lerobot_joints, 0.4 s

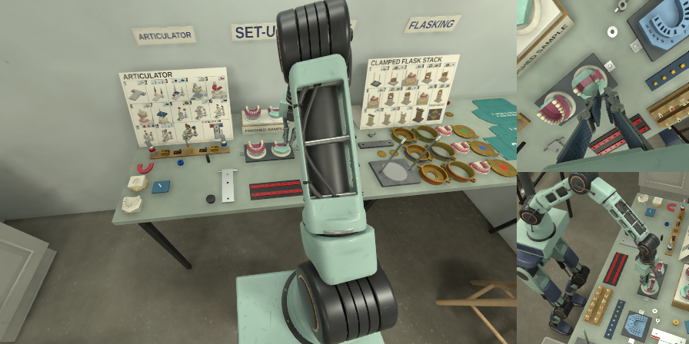R joints -6 45 -19 84 17 54 5, 596 -63 92, 0 1 -100, -39 -92 0, 10. Torso joints 395. Base. Camera -5 126 674, 61 -7 -79, -11 -99 0
{"j1.pos": -6.1, "j2.pos": 44.8, "j3.pos": -19.1, "j4.pos": 84.3, "j5.pos": 16.9, "j6.pos": 54.0, "j7.pos": 5.1, "grip.pos": 7, "t1.pos": 395.2, "forward.pos": 0.0, "left.pos": 0.0, "turn_left.pos": 0.0}

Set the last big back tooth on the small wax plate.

{"j1.pos": -2.3, "j2.pos": 50.8, "j3.pos": -15.1, "j4.pos": 73.1, "j5.pos": 14.1, "j6.pos": 57.8, "j7.pos": -9.6, "grip.pos": 7, "t1.pos": 395.5, "forward.pos": -0.2, "left.pos": -0.2, "turn_left.pos": 0.0}
